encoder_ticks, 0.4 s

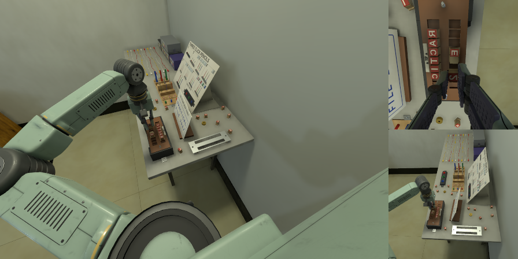R joints -51 95 79 106 83 97 126, 714 -21 891, 3 -1 -100, 3 100 -1, 15. Torso joints 618. Base. Camera 228 -32 1345, 61 -27 -75, -41 -91 0
1469,3130,2948,3249,2992,3157,3480,15,618,0,0,2048

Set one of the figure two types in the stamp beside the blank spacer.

1448,3110,2956,3277,3020,3126,3483,0,618,0,0,2048
